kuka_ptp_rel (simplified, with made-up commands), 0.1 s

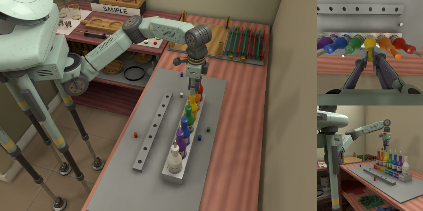R joints -27 115 77 78 67 106 146, 741 -157 256, 0 0 -100, 40 92 0, 12. Torso joints 609. Base. Camera 554 -883 981, 4 67 -74, 99 -10 -4

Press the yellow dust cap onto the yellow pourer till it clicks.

PTP_REL {A1 -0.07, A2 -0.19, A3 0.10, A4 0.23, A5 0.12, A6 -0.20, A7 -0.07}
GRIP(0.0)
